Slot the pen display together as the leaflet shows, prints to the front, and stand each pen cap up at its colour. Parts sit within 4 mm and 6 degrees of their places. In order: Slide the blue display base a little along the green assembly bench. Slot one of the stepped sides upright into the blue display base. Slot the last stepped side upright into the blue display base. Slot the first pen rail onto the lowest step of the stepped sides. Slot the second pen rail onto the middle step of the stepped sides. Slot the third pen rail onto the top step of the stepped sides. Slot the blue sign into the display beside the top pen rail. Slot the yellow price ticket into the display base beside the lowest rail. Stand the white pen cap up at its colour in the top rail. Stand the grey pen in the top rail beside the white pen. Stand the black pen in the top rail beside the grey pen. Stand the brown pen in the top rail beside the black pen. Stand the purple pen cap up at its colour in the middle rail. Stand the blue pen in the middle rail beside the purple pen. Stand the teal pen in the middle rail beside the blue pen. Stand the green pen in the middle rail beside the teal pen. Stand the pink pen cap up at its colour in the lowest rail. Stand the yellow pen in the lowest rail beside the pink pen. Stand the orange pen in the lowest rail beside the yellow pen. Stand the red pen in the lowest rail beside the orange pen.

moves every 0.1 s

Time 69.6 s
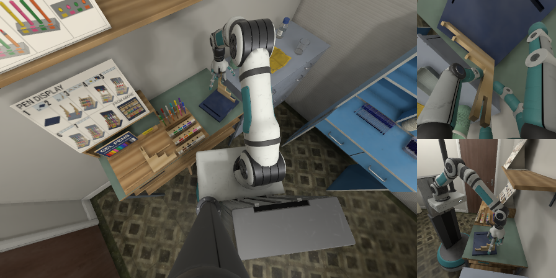C568 R518677430512599499446507584024t500475646i599468640m512516646r490511642l407470644e528561345

Rt500489501i510497492m509512501r490516505l484495489
Rt500494500i509497493r493511503l489496492
Rl491497493
Ri504499496m501501500r498504501
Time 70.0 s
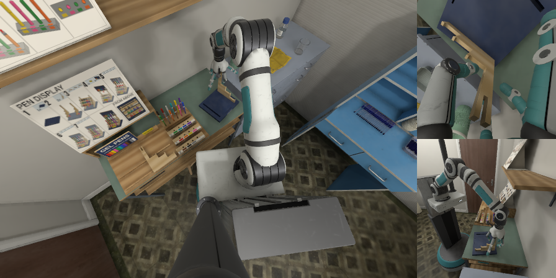C568 R518677430512599499446507584052t500465646i611464631m520528647r481526646l390464632e528561345

Rr499502500l497499497
hold
R501498499l498499498
R501493499l497499497
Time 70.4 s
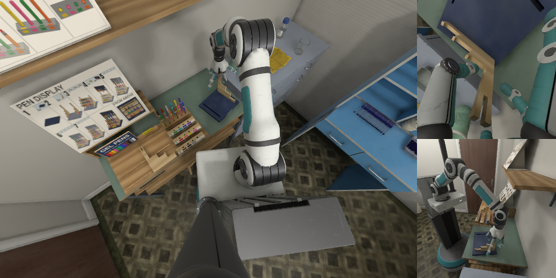C568 R518677430512599499446507584053t500465646i612464629m520528647r480528646l389464631e528561345

R501484499
R501475499l499500499
R501469499l499500499
R501466499
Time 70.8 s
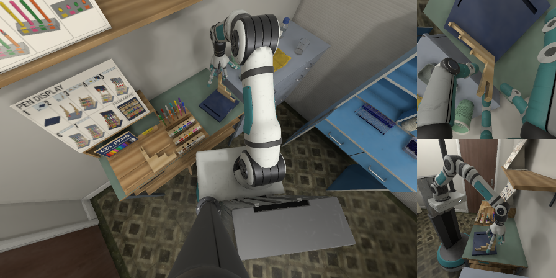C568 R518667430512599499446507584053t500465646i612464629m520528647r480528646l389464631e528557342

R501466499l498499498
R494473491499499500500
R481485477499496500500
R468495464500493501500l499500499
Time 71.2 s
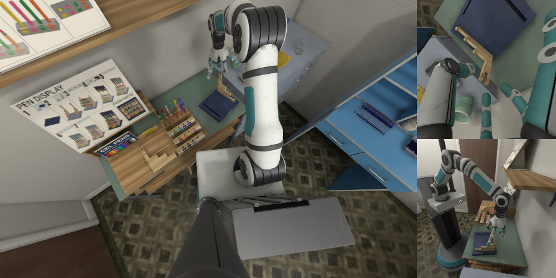C568 R514657426512599499444507582053t500465646i612464629m520528647r480528646l388463630e527550337

R460498455500490501500
R457500450500488501500
R456501449500487501500l498500498
R456501450499486502500l498499498
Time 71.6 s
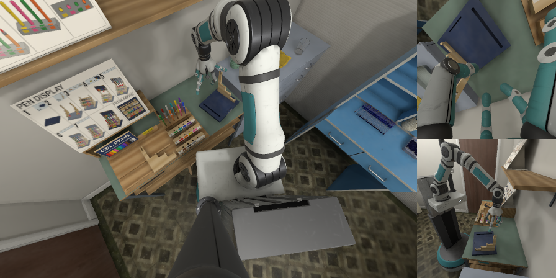C568 R495657406511599502430506571053t500465646i612464629m520528647r480528646l389464631e521540324

R456500450499485502500
R456501450499484502500
R456501449499484502500
R456501450499484502500
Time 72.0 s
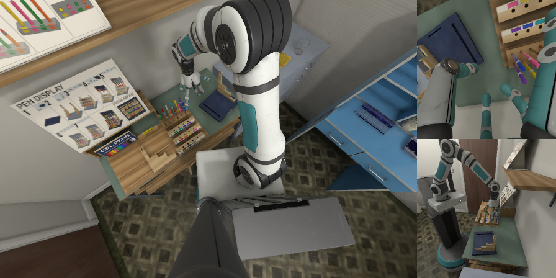C568 R475658384508600503415505553053t500465646i612464629m520528647r480528646l387463629e516535313

R456501450498483502500
R456501450498482502500
R456501450499483502500
R456502450499483501500
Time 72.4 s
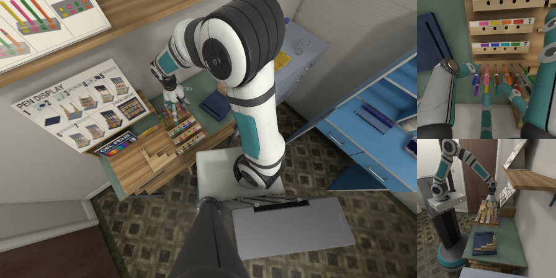C568 R456658363505600503404504529053t500465646i612464629m520528647r480528646l387463629e510533304

R456503450498483501500
R456504450498483502500
R456506450498483502500
R456509451498483502500
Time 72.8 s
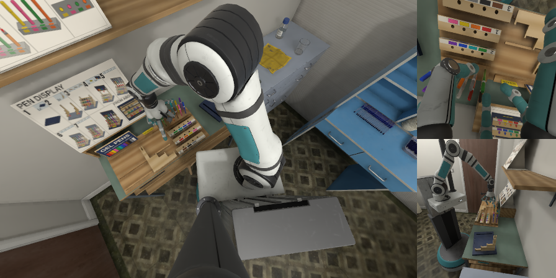C568 R436661341503600503400503504053t500465646i612464629m520528647r480528646l387463629e502534298

R456512451498484502500
R457516452498485501500
R458521453498486501500
R461529456499487501500
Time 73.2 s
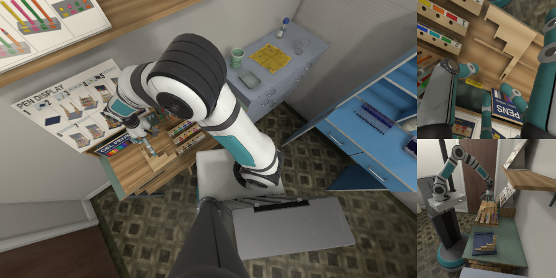C568 R417668320502600501402502480053t500465646i612464629m520528647r480528646l387463629e490541292

R465537460499489501500
R472544469499491501500
R482547480499494501500
R491541490499497502500
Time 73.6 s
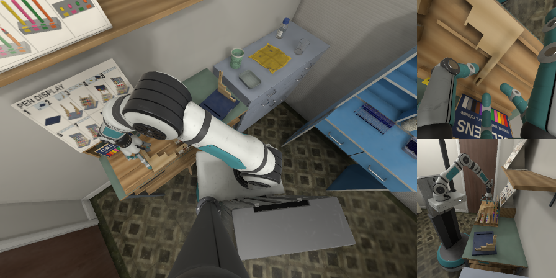C568 R405686306502600500406502467053t500465646i612464629m520528647r480528646l387463629e476553289

R497530497
R501517500
R501507500
R501501500
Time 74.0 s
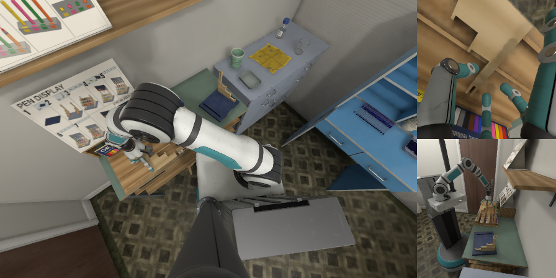C568 R403695305501600500406501466053t500465646i612464629m520528647r480528646l387463629e472559290

hold
hold
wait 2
R500498501
hold
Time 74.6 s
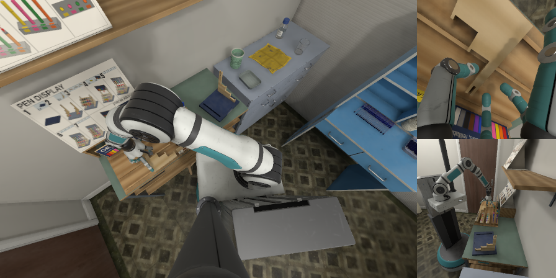C568 R403695305501600500406500466053t500465646i612464629m520528647r480528646l387463629e472559290

R501499500
hold
hold
R501508500
R502517501
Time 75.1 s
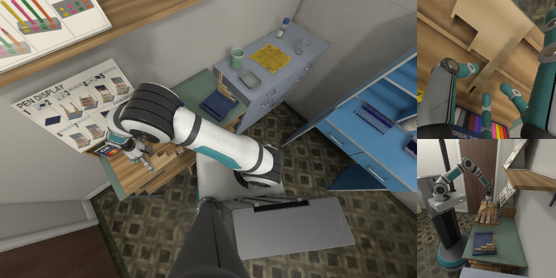C568 R403697305500600500406500466053t500465646i612464629m520528647r480528646l387463629e471559290

R500521503
R498518505
R499510503
hold
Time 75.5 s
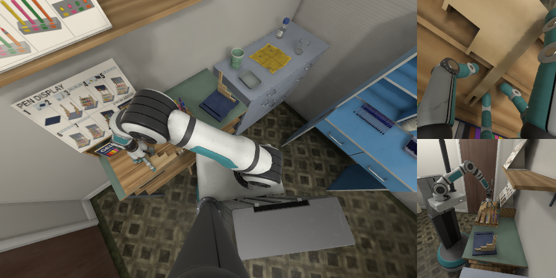C568 R403704307501600500406501466053t500465646i612464629m520528647r480528646l387463629e469565291

hold
hold
hold
Rt500503500m498497500r502498500
Rt500504500m497496500r503497500
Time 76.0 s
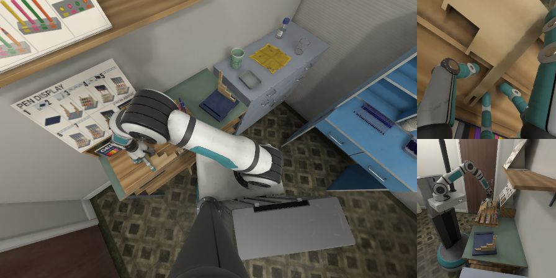C568 R403704307501600500406500466051t500467646i612464629m520527647r480527646l387463629e468565291

R501499500t500504500m497496500r503497500
Rt500504500m497496500r503496500
Rt500504500m497496500r502496500
Rt500504500m497496500r502496500
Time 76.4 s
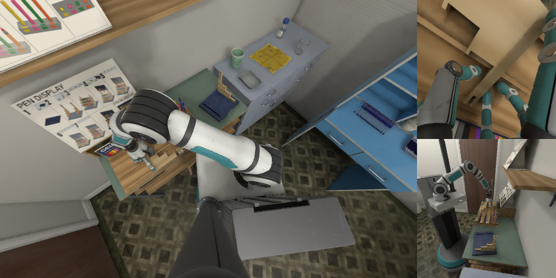C568 R403704307501600500406500466040t500472646i612464629m516522647r483523647l387463629e468565291

Rt500504500m497496500r503496500
Rt500504500m497496500r503496500
Rt500504500m497496500r503496500
Rt500504500m497496500r503496500
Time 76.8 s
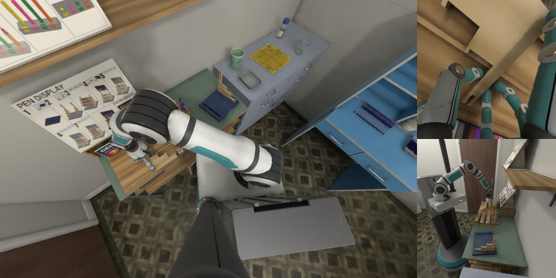C568 R403704307501600500406500466030t500477646i612464629m513518647r486519647l387463629e468565291

Rt500504500m497496500r503496500
Rt500504501m497496500r503495500
Rt500499500m497495500r500500499
Rm497495500r499500499
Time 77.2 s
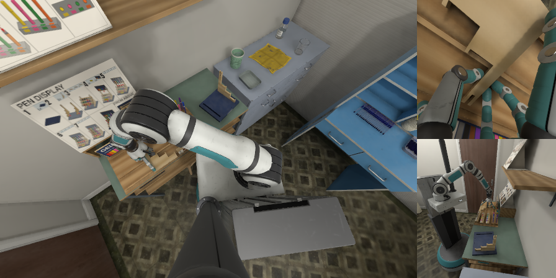C568 R403704307501600500406500466024t500478647i612464629m510513647r488518647l387463629e468565291

Rm496495500
Rm496495500
Rt500501500m498498499
Rt500505498i499500501m498497497r502497499l501501501
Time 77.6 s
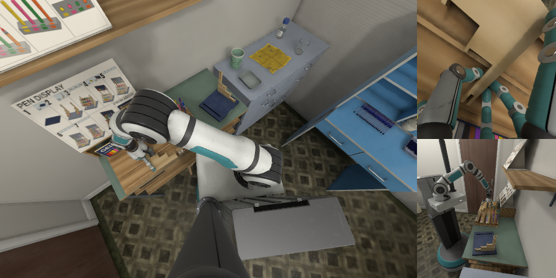C568 R403704307501600500406500466023t500476647i612464629m507510648r487518646l387463629e468565291

Rt500506498i497501503m498497497l504502504
Ri496501504m498496497r503496498l506502505
R501495499i495502505l505502504
R501488499i494502505r501498499l504501503
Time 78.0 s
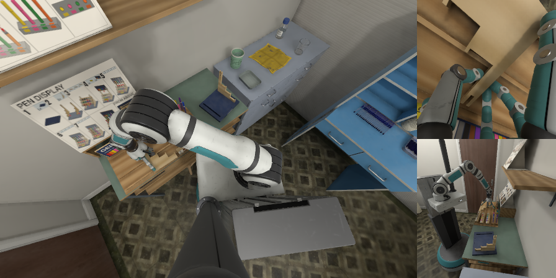C568 R403703307501600500406500466020t500478647i608465633m507511647r489516646l394466635e469564291

R502480498i494502505l506502504
R503474496t500505498i494502505m499495498r499499500l506502505
R505471494i494502504l506502504
R506470493
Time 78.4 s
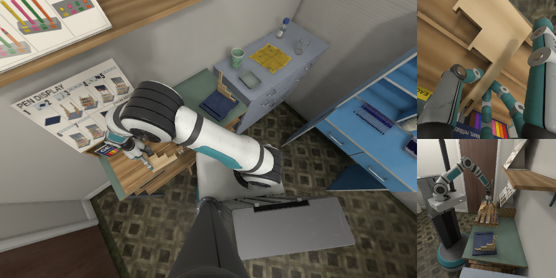C568 R404692305500600500406500466020t500478647i601467639m507511647r489515645l400468639e473557290

R508472491i499500501r501499500l501500500
R511475488498500499500i498501501l502500501
R514479484496500497500
R516484480495499496500t500504498i500500499
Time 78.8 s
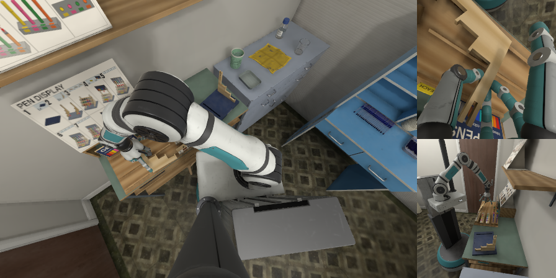C568 R409682299503600496406501466019t500478647i598468640m507511647r490515645l402468640e479549287

R517489478494499495500i499500500
R518492478494500495500
R515494481494500495500
R513496485495500496500
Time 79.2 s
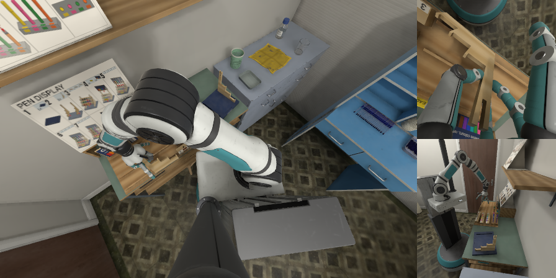C568 R415679290510599488406505465019t500479646i598468640m507511647r490514645l402468641e482546285

R509498491497500498500
R504499496
hold
hold
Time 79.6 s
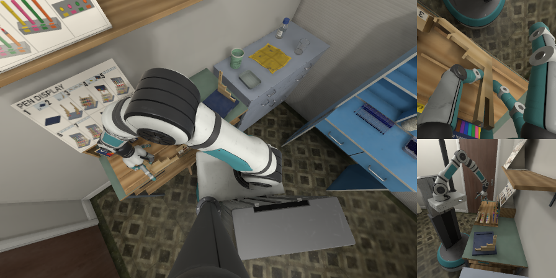C568 R417679288511598486406505465019t500479646i598468640m507511647r490514645l402468641e482546284

R501491500t500505498m498493496r501498499l499500500
R503481501500501500500t500511495m495488493r504494496
R508472510501503500500t500517490i498501502m491484489r507489493l502501501
R515469522502506501500t500518489i495501503m492484489r507490493l502501501
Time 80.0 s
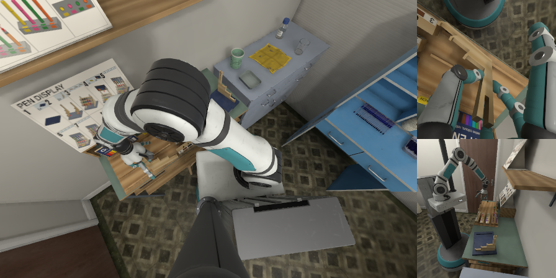C568 R419670291510599487405505468012t500480646i597468641m506511647r494508641l403468641e487542285

R524474536504510502500t500518490i494502503m492482489l502501501
R531481545506513502500t500516491m492481488r503497498l504501502
R533487549507516501500i496502502m493480488r503498499l505501502
R533491550508518501500i497501502m492479487r503499499l505501502
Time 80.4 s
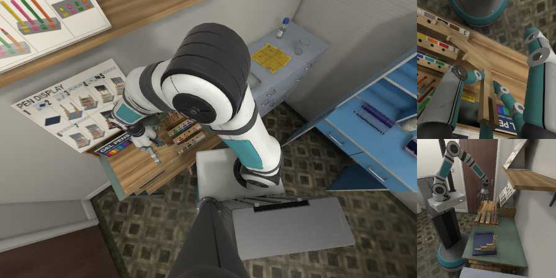C568 R431663311505600494401504490011t500481645i591471644m506512647r495505640l407470643e499534288

R533494551508519501500l504502502
R533496551509520500500
R533497551510521499500
R533498550510521499500
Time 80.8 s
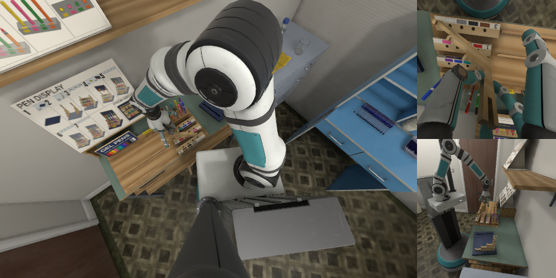C568 R445662334504600505402503520011t500481645i589471645m507512647r495505641l410471645e508530292

R534499550510521498500
R533499551510521497500t500515492m493478487r504499498l501500500
R532500551510521497500
R532500551509521496500
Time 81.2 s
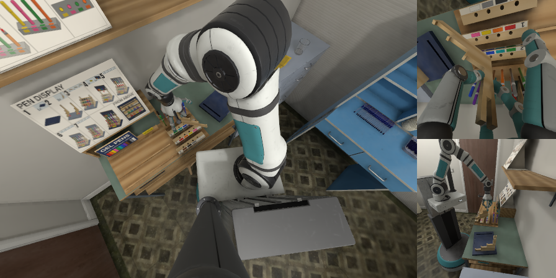C568 R459662356511598516413501550011t500481645i589471645m508511647r496506640l411471645e511531298

R533501551509521495500
R533502552509520495500
R532504551508519495500m491478485
R532505551507517495500
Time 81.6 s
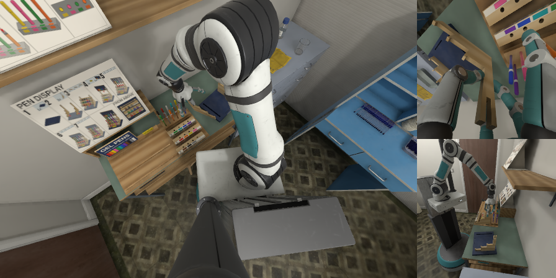C568 R473663378523595521432500573011t500481646i589471645m508511647r496506640l411471645e510534307

R531508549506515495500
R528511544505513495500
R521516531503509497500
R512518518502505498500
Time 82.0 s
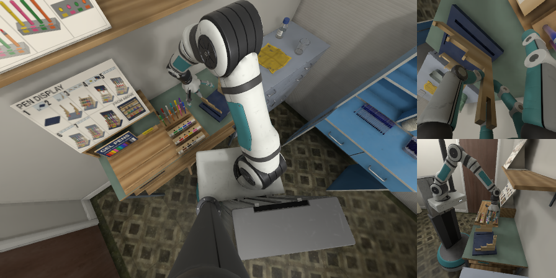C568 R484669395532592521445500584011t500481646i589471645m508511647r496506640l411471645e509542319

R505515507
R502510502
hold
R501500499
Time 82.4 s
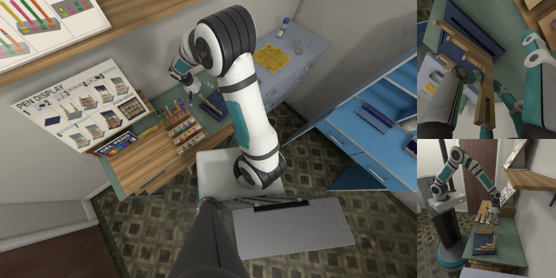C568 R485673396533592522446499584011t500481646i589471645m508511647r496506640l411471645e507545322

hold
Rr503500499
hold
hold
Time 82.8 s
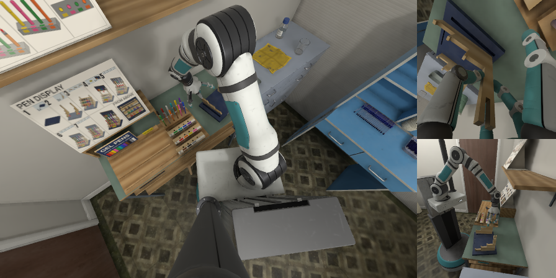C568 R484673396533592522446499584011t500481646i589471645m508511647r496506640l411471645e507545322

hold
R501499498
Rm490478484
hold
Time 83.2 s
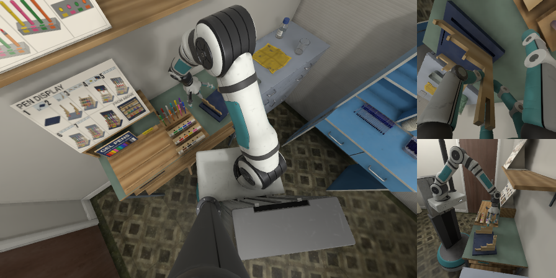C568 R484673396533592522446499584011t500481646i589471645m508511647r496506640l411471645e507545322

hold
R502502500500502502500
R503504500500504503500
R502504500
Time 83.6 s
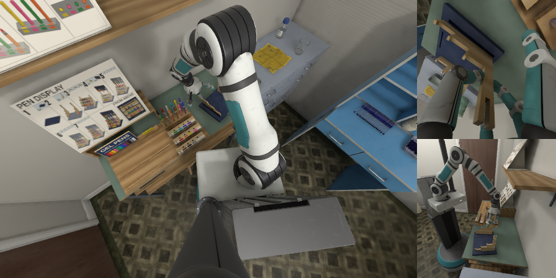C568 R485675396531593521449498586011t500481646i589471645m508511647r496506640l411471645e508545323

R501503499
R499502497
R498501496501500499500
R499500497500500501500
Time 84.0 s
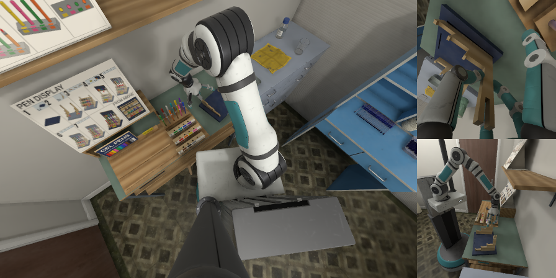C568 R484676395531593521449498586011t500481646i589471645m508511647r496506640l411471645e507546323

R501499498497500503500m490477484r503501499
R503498500496500504500
R502498500496500504500
hold
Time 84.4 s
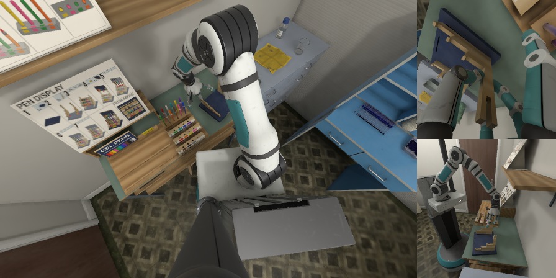C568 R484676395526595516449499586011t500481646i589471645m508511647r496506640l411471645e508545324

hold
hold
R502499503495501504500
R504500507491500508500
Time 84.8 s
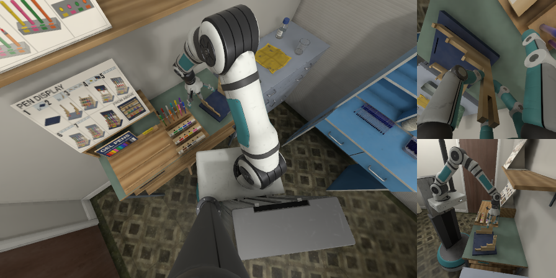C568 R484676397523597511449502586011t500481646i589471645m508511647r496506640l411471645e510546325

R507499510490499510500t501515492m490477483r501501500
R508498511492499512500
R509498510494499512500
R509499508495499511500
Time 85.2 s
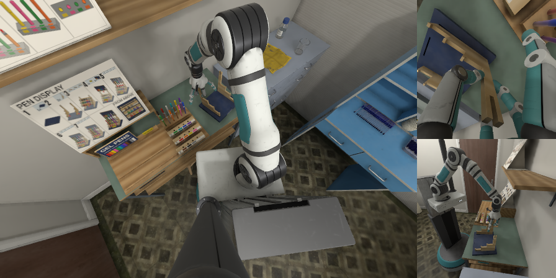C568 R487676401506600500447503585011t500481646i589471645m508511647r496507640l411471645e515547329

R509499506496499509500
R508500504498499507500
R506500502500499505500
R505499500501500503500
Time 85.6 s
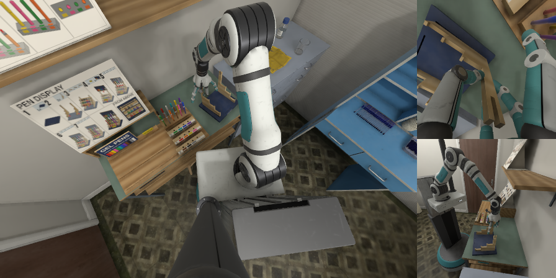C568 R489676402497600498446501584011t500481646i589471645m508511647r496507641l411471645e519547331

R504499499501500502500
R502499499
Rt501515492m490476483
hold
hold
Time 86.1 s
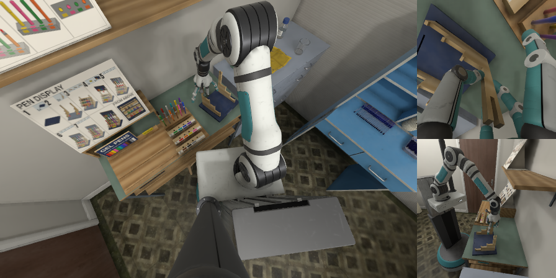C568 R490676402496600498446500584011t500481646i589471645m508511647r496507641l411471645e520547331

R502499499501500500500
R503499498502500501500
R503499497503499501500
R503499497t501515492m489475482r501500500
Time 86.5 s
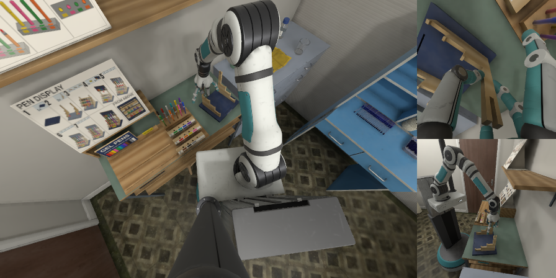C568 R490676402496600501446497584011t500481646i589471645m508511647r496507641l411471645e520546330

R503500498501500500500
R503501498501500499500
R502501498500500497500
R501501498500500497500
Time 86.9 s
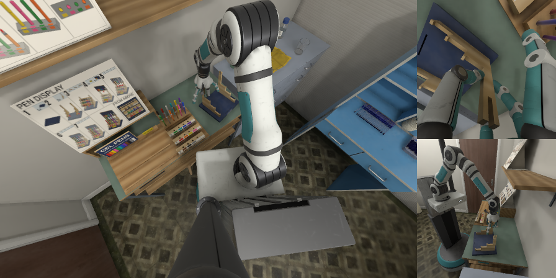C568 R491677401499600501446499584011t500481646i589471645m507511647r495507641l411471645e520546330

R501501499500500498500
hold
Rt501515492m490476483
hold
Rt501512494m491483488r501500499
R501499499t500504499m497493497r501500500
Rt500499500m501500500r500501500
Rm501500500r500501500
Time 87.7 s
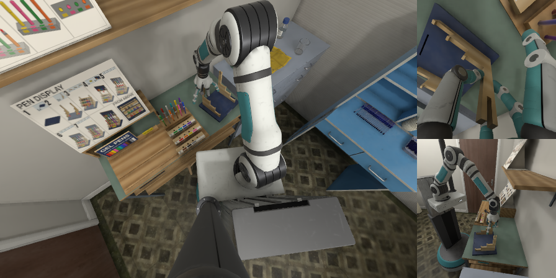C568 R491677401500600501446499584013t500479647i589471645m508512648r495507641l411471645e519546330

Rt500499499m501500499r499501500
Rm501500499r499501500
Rt500497500i502499499m502502500r497503501l498499499
Rt500493500i509497495m506507499r494508503l491497496
Rt500489500i513496492m510513499r491513504l487496493
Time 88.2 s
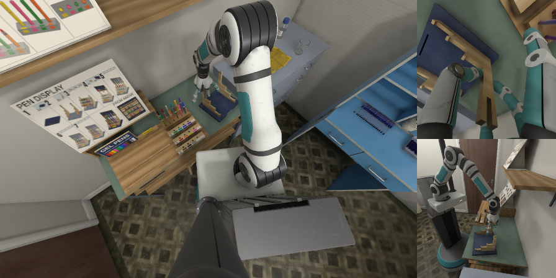C568 R491677401500600501446499584024t500474646i594470643m511515647r491512642l406470643e519546330

Rt500488500i516495490m510513499r489515504l484495490
Ri513496491m508510500r491513503l487496491
Rt500497501i511496491l489496491
Rr497505501l493497494
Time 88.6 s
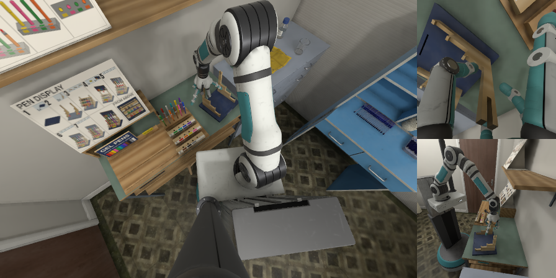C568 R491677401500600501446499584051t500464647i608465634m520527646r481526646l391465632e519546330

R501498499t500502500m500501500
R501496499i503499498l497499498
R501489499
R501481499i504499496
